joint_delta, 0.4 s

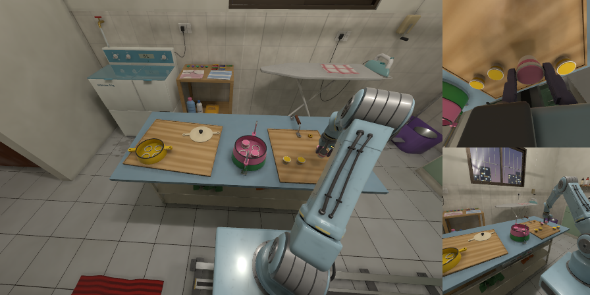R joints 29 42 -5 90 -10 56 -28, 542 -298 95, 1 0 -100, -37 -93 0, 40. Torso joints 468. Base. Camera 19 188 675, 67 3 -74, 4 -100 0

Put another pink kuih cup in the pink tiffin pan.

R388437470549507522651497 B500500500
